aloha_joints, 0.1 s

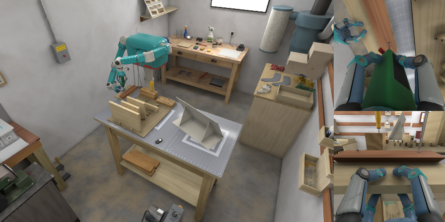R joints 20 21 -36 60 132 -67 19, 397 -63 969, 1 100 1, 71 0 -70, 22, tips 0 -17 122, 17 0 122, 0 18 123, -18 0 122. L joints 96 24 -89 77 101 -77 9, 476 18 1155, 0 0 -100, -48 88 0, 35, tips 0 23 123, 24 0 122, 0 -25 122, -24 0 122. Torso joints 656. Base. Camera 1670 1226 2123, -67 -39 -63, -50 86 0
[1.672, 0.415, -1.546, 1.344, 1.758, -1.350, 0.155, 0.28, 0.000, 0.023, 0.123, 0.024, 0.000, 0.122, 0.000, -0.025, 0.122, -0.024, 0.000, 0.122, 0.345, 0.360, -0.628, 1.051, 2.298, -1.173, 0.340, 0.17, 0.000, -0.017, 0.122, 0.017, 0.000, 0.122, 0.000, 0.018, 0.123, -0.018, 0.000, 0.122, 0.656, 0.000, 0.000, 0.000]

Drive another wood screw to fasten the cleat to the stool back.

[1.673, 0.416, -1.546, 1.347, 1.758, -1.351, 0.157, 0.16, 0.000, -0.009, 0.102, -0.019, 0.002, 0.087, -0.001, 0.019, 0.085, 0.019, 0.002, 0.086, 0.345, 0.359, -0.627, 1.047, 2.302, -1.176, 0.344, 0.05, -0.002, 0.005, 0.109, -0.017, 0.009, 0.094, -0.006, -0.025, 0.080, 0.024, 0.006, 0.079, 0.656, 0.000, 0.000, 0.000]
